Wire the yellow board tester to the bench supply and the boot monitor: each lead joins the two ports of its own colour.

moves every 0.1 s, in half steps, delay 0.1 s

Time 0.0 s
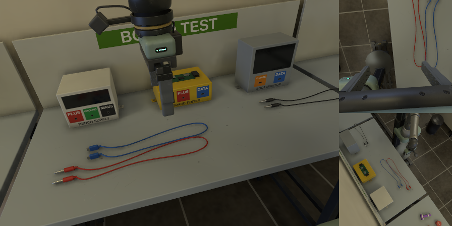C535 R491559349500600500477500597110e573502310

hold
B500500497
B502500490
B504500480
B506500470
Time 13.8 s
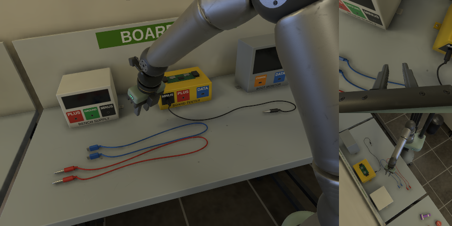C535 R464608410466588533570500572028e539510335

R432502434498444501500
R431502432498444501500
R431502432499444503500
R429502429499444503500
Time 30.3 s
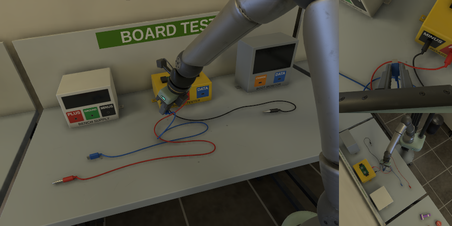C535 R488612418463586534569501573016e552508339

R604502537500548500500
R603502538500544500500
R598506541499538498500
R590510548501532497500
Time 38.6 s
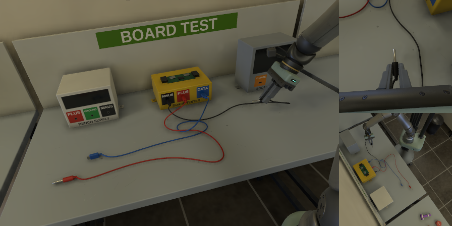C535 R569613425450587499498500600012e588512348

R397498485500526500500
R397500485501528502500
R396500486501528502500
R397500485500530500500
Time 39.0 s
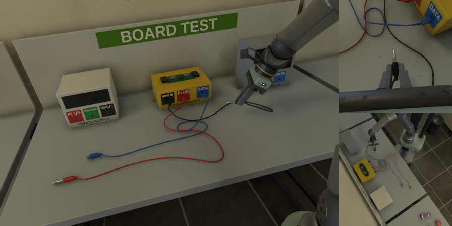C535 R546612421451586510518500598012e578508342

R398502487500532500500
R400502486500534500500
R398500487500536500500
R400500486500536500500
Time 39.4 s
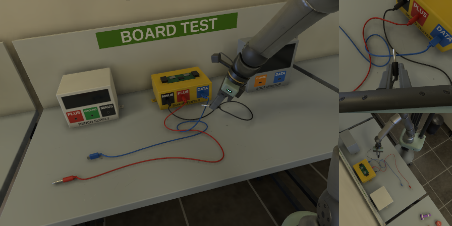C535 R523613418455587522543500590012e569505337

R400500486501536502500
R403500486501534502500
R405500485500534500500e443502490
R406502487500534500500e434506491
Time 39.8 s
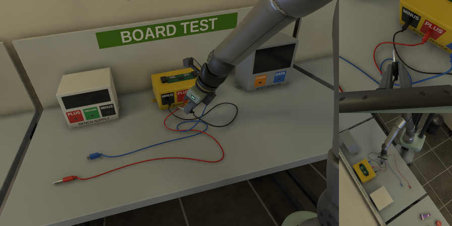C535 R501613415462586533565500576012e557505335

R403502486498534501500e424510487
R401500483498534501500e420514483
R401500483500534500500e415518479
R399500484503532501500e410524475
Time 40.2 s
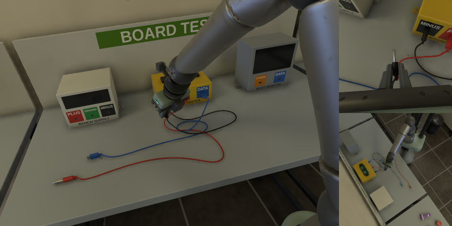C535 R480613412471587541582500557012e540508331

R396502483501530502500e409532473
R398500482500528500500e413538476
R399500484500526500500e418542480
R399504491501522502500e420546488
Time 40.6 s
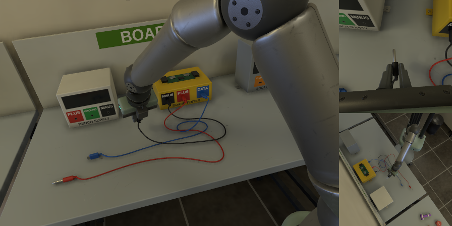C535 R457613408482586547593500537012e520516326

R400510497501518502500e423554497
R417516513500514500500e435558512
R437520531500510500500e447556525
R463522539e467544530
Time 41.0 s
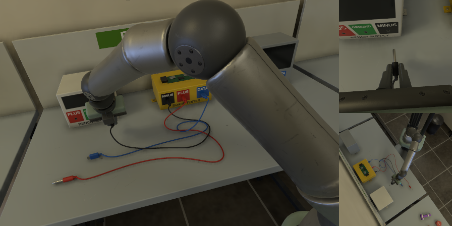C535 R437615409488586549597499525012e506529328

R484520535501502502500e482530528
R495510522
hold
R500500500
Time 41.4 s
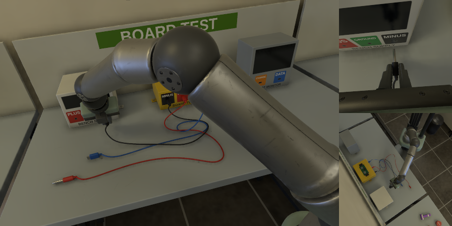C535 R433619415488586549597500523012e503533332

hold
hold
R499500503
R500500507
R502500511
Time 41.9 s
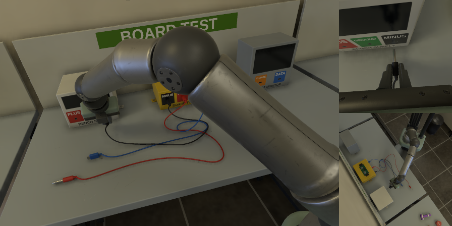C535 R433619416488586549597500523012e503533332

R503498510
R502498508
R501500509
R499500510
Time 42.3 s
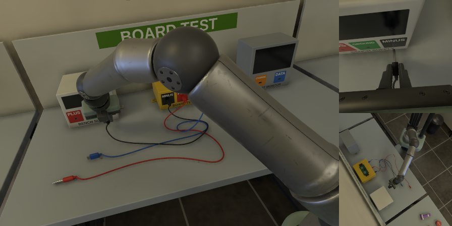C535 R434619418488586550597500523012e503534334

R499500510
R498500513
R497500518
R495500519
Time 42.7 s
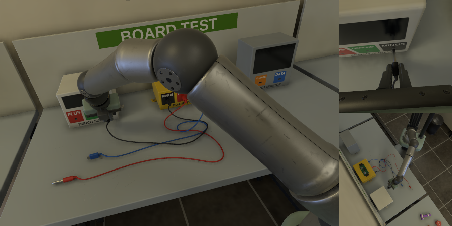C535 R433619421488586549597500523012e503535336

R497500518500500500500
R498500515
R498500520
R496500521
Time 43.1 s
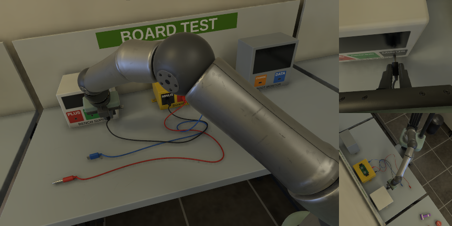C535 R433619424488586549597500523012e502537339

R498500520
R497500525
R498500527
R499500526
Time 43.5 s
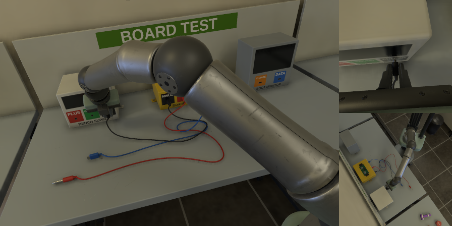C535 R432619427488587548597500523012e502540341

R500500528
R499500526
R499500522
R499500514
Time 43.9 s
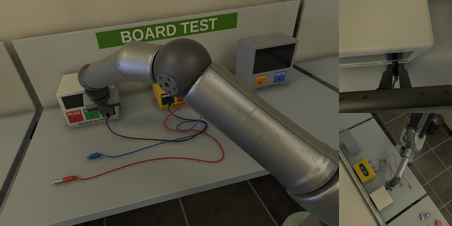C535 R432619427489588547597500523012e502540342

R499500510
R500500507
hold
hold
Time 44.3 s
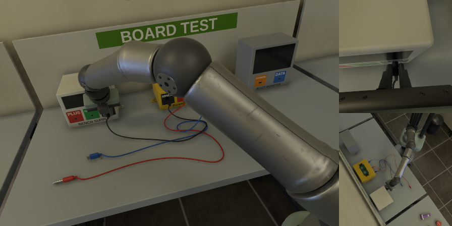C535 R432619427488587548597500523012e502540341

R500500504
R503500501503500501516
hold
hold
R499500498
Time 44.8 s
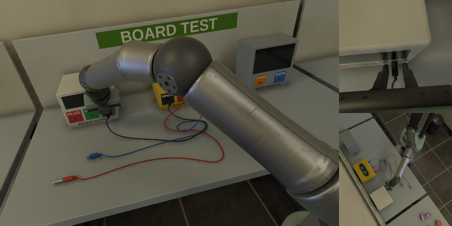C535 R432619428488587549597500523028e502539341

R501496497
R502478487
R505462474500494500500
R506458456500474500500
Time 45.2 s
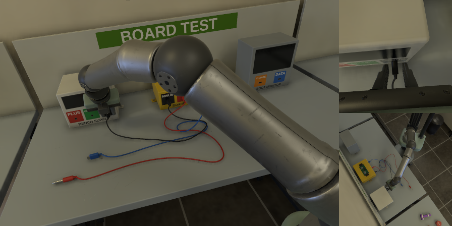C535 R432615425488586549597500524028e504535338

R506464445500454500500
R505476446500446500500
R503486451499444498500
R504494456499444498500
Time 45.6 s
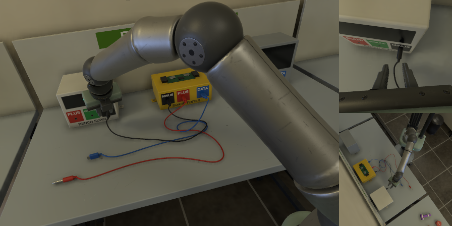C535 R434609414472586542583500555028e517523337

R505496457500444500490
R503500458498442501500
R503500458498442501500
R503500458500444500500
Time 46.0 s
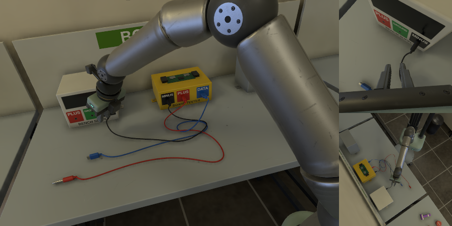C535 R435608405457586526552500586018e529519345

R504502456499442498500
R505504455499442498500
R506504452498444501500
R504510444498444501500
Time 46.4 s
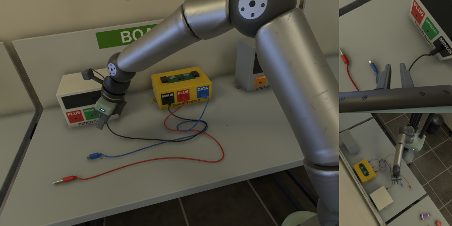C535 R436608395450587506511499599018e538520354

R501516441499448498500
R496524451500466500500
R492530467500484500500
R494522487
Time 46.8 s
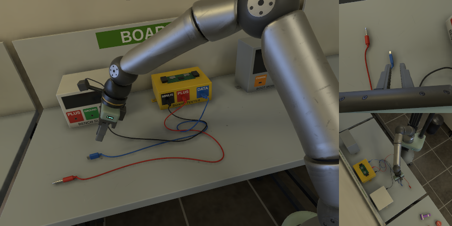C535 R436612384451587491480499598018e540523358

R498508497
hold
hold
R491506489495496499500
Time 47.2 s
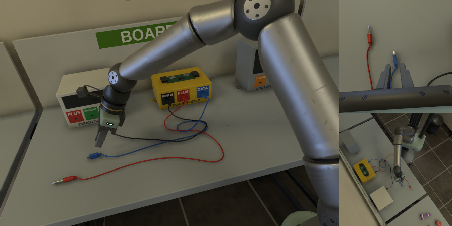C535 R435614382451587489478500598018e539524359

R483514475489492497500
R478522471485492498500
R480522475484492496500
R488524484489494497500
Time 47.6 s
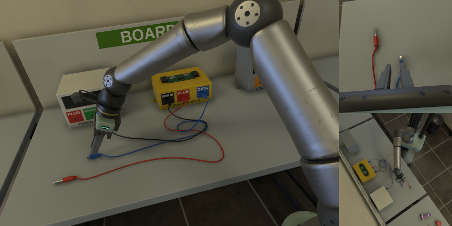C535 R431618377454586479473509596018e536528362

R495524491
R499518498
R498516501
R499508505
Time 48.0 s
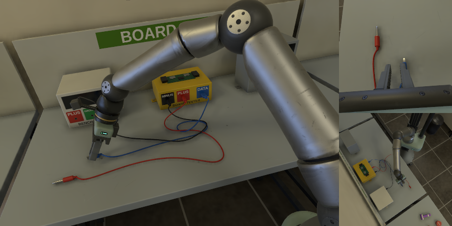C535 R430622376455586476471512595018e534532365

R497506511
R496506516
R496508516502500499500
R495512515510500501500
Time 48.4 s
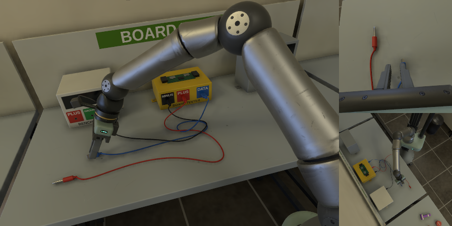C535 R429622378454586476471511595018e533533366

R497516511516500504500
R499514505525500506500
R497510507531500509500
R496504509531504509500
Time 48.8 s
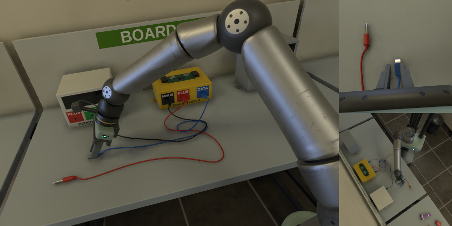C535 R428625380451586489471495596018e533531363

R497502514527508507500
R496500512516508504500
R496500509505508501500
R498506508492506498500
